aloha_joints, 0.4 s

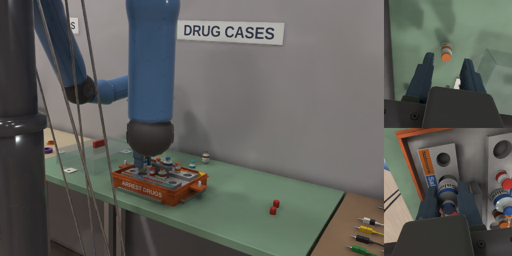R joints -46 -10 116 0 -106 -49, 279 -7 82, 0 0 -100, 100 10 0, 27. L joints -1 17 83 0 -99 -83, 541 204 72, 0 -1 -100, -100 -10 0, 38. Torso joints 752. Base. Camera -490 -747 449, 78 58 -23, 60 -80 5
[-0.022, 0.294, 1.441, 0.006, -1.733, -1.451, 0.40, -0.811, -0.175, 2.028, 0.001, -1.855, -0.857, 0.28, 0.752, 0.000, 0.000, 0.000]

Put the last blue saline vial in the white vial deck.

[-0.023, 0.296, 1.425, 0.002, -1.717, -1.450, 0.40, -0.810, -0.176, 2.023, 0.001, -1.848, -0.858, 0.22, 0.752, 0.000, 0.000, 0.000]
